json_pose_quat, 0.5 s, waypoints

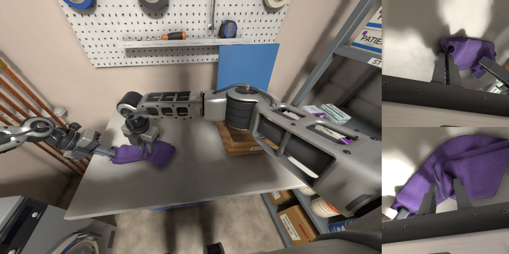R 434 121 33, 3 7 -100, -44 -89 -8, 30. L 435 257 23, 8 -56 -83, 13 -82 56, 4. Base. Head -8 46. Camera 120 -12 451, 69 -10 -72, -14 -99 0
{"right": {"position": [0.434, 0.121, 0.033], "rotation": [0.038, -0.973, 0.226, -0.009], "gripper": 0.030}, "left": {"position": [0.435, 0.257, 0.023], "rotation": [0.294, 0.953, 0.075, 0.020], "gripper": 0.004}, "base": [0.000, 0.000, 0.000], "head": [-0.145, 0.798]}

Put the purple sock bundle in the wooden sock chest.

{"right": {"position": [0.423, 0.087, 0.094], "rotation": [0.034, -0.956, 0.291, -0.004], "gripper": 0.106}, "left": {"position": [0.435, 0.254, 0.028], "rotation": [0.286, 0.956, 0.070, 0.023], "gripper": 0.000}, "head": [-0.146, 0.795]}
